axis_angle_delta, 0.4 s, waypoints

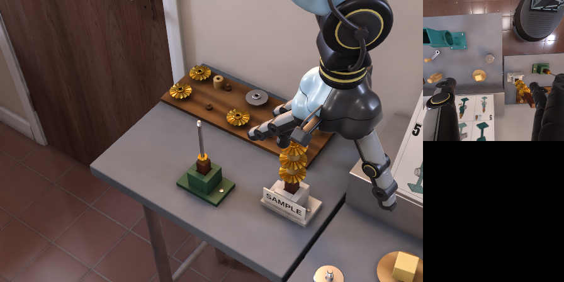R 478 -577 1226, 0 0 -100, 0 100 0, 152, tips 0 -93 176, 30 124 158, 0 90 178, -30 124 158. Camera -74 -903 1952, 48 50 -73, 68 -73 -6

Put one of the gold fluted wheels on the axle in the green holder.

position: 1.2 1.0 -0.2; gripper: 14.9; thumb: 0.0 0.7 0.0; index: 0.0 0.1 -0.1; middle: 0.0 -0.7 0.0; ring: 0.0 0.1 -0.1
